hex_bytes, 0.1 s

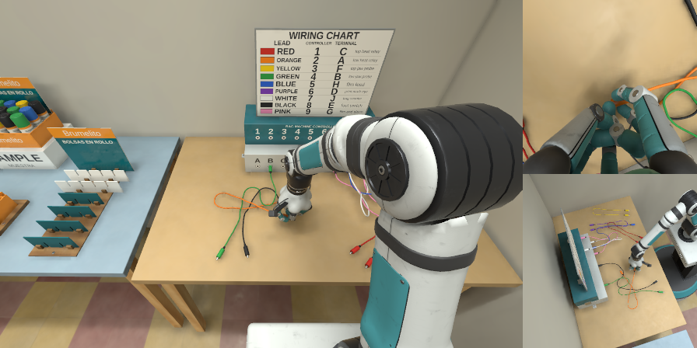R 103 674 468, 0 100 1, 17 -1 98, 20, tips 0 24 107, 18 -7 146, 11 17 146, 5 -9 127, 23 9 80. Base. Head 0 45. Camera 1557, 0 71 71, 100 0 0

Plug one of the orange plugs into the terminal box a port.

88374C7FC7F980B870D43800800800800800800800800800800800800800800800800800800800800
